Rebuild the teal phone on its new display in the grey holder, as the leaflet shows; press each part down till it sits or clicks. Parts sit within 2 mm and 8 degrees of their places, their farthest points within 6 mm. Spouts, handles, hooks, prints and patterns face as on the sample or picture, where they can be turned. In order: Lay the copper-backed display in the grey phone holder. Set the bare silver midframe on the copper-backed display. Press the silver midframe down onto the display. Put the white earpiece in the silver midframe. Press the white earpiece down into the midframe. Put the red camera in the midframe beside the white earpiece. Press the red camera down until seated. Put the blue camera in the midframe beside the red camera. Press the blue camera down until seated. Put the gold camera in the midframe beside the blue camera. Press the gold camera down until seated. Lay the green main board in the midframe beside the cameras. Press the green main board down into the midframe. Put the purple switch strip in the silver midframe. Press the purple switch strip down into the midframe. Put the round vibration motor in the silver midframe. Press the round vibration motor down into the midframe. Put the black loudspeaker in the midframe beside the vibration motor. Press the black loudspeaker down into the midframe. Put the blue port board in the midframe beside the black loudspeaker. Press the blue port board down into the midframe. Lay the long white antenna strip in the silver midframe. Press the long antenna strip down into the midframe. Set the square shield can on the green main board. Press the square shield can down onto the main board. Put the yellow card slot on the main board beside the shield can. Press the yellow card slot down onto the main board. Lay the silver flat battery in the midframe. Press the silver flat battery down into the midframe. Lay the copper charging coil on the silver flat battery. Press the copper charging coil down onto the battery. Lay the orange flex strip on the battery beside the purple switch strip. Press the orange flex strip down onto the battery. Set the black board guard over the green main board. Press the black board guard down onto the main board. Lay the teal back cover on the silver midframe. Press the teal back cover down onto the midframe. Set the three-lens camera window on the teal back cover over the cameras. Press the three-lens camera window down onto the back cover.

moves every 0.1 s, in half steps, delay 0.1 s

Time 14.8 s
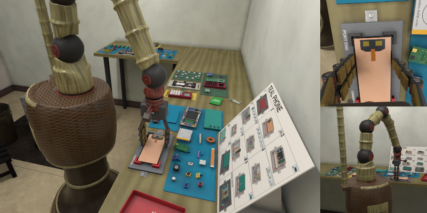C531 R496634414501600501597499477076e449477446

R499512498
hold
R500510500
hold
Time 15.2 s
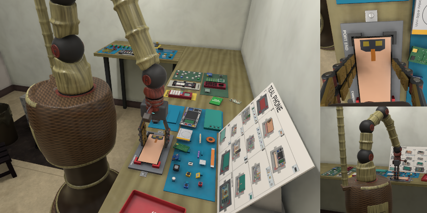C531 R496634414501600501597499477076e449477446

hold
R497504499500500500510
R497498499500500500507
hold
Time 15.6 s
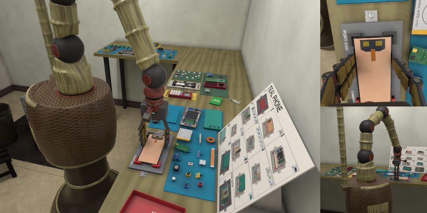C531 R496634414501600501597499477076e449477446

hold
R495496503
R495492503
R496482502
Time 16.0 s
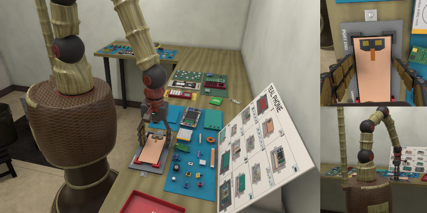C531 R496634414501600501597500477083e449477446

R498474501
R498478501
hold
R498496501
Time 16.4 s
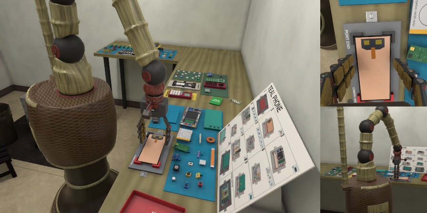C531 R496631414501600501597499477084e447475448

hold
hold
R511480519500502500500
R527466538
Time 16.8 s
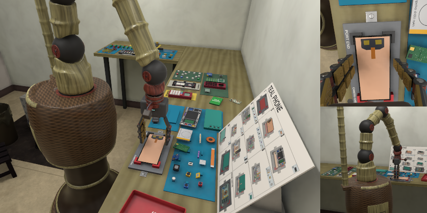C531 R496631414501600501597500477084e447475448

R551468562500504500500
R564484580500504500500
R574496591500504500500
R575498593500504500500
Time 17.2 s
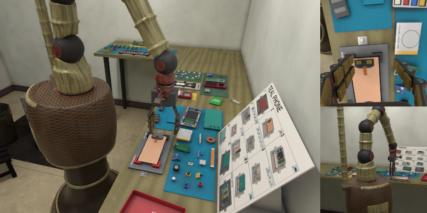C531 R507626427500600500597500474084e449473454

R572498592500504500500
R574496591501504497500
R574496591501504497500
R572496592502504499500
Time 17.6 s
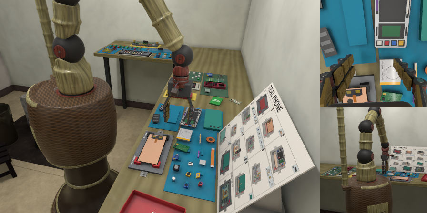C531 R522626446500600500596500471084e457475463

R567500586502504499500
R562504575502504499500
R547514558502504499500
R530522541
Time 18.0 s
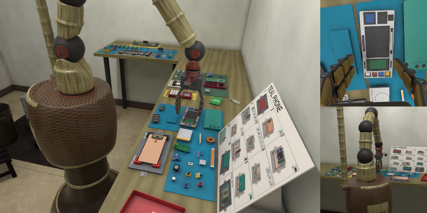C531 R536627462499600499595500468084e465479470

R515518522501502497500
hold
hold
hold
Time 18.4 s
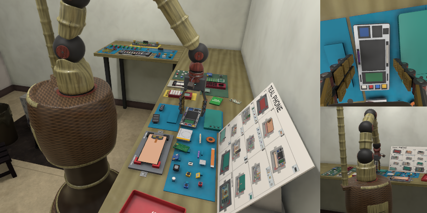C531 R539630466500600500594500467084e469482473

hold
hold
R498508501
R497518499
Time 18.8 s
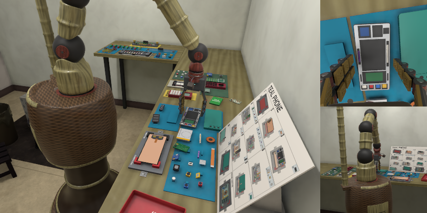C531 R539630466500600500595500467084e469482472

R496522500
R497518499
R498508501
hold
